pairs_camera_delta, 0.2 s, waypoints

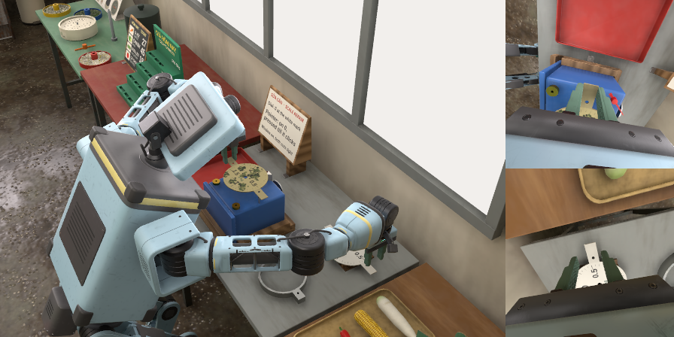R 384 285 1751, 2 78 63, -87 33 -38, 42. L -81 -36 1947, 3 78 62, 87 -33 38, 25. Base. Camera 1397, -2 -78 -62

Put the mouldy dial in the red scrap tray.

R: position x=+0 y=+0 z=+0 | L: position x=+0 y=-1 z=+1 rotation rx=+0.0 ry=-0.4 rz=-0.3 grip=-8
